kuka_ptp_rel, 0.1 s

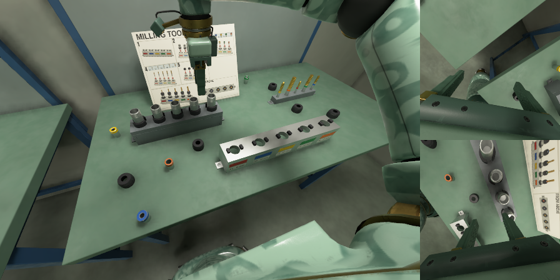R joints 129 23 -103 81 151 -112 10, 562 -118 205, -1 0 -100, 99 -15 -1, 53. L joints 144 77 -113 114 -120 126 -146, 430 392 180, 0 0 -100, 66 -75 0, 110. Torso joints 215. Base. Camera 194 -24 422, 59 -20 -78, -32 -95 0

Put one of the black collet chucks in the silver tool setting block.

R: PTP_REL {A1 -0.99, A2 -1.14, A3 -0.80, A4 -1.78, A5 -1.52, A6 1.56, A7 2.04}
